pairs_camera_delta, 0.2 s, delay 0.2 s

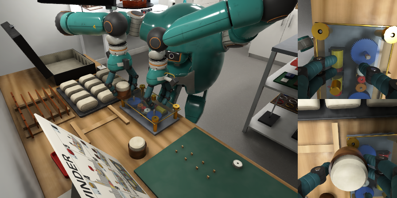R -98 -35 719, 1 82 57, 75 -38 54, 49, tips 0 -33 145, 12 33 146, -12 33 146. L 32 13 713, 1 82 57, -76 38 -53, 36, tips 0 28 146, 12 -25 147, -12 -25 147. Base. Camera 1291, -1 -82 -57

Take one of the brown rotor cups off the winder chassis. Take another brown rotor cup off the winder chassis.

R: position x=-91 y=+29 z=-43 rotation rx=-0.1 ry=+0.4 rz=+0.3 grip=-15 thumb thumb_x=+0 thumb_y=+40 thumb_z=-17 index index_x=+0 index_y=-33 index_z=-10 middle middle_x=+0 middle_y=-31 middle_z=-10 | L: position x=+2 y=-11 z=-8 rotation rx=+0.1 ry=+0.5 rz=+0.1 grip=+1 thumb thumb_x=+0 thumb_y=+0 thumb_z=-1 index index_x=+0 index_y=-1 index_z=-1 middle middle_x=+0 middle_y=-1 middle_z=-1 | base forward=+0 left=+0 turn_left=+0.0
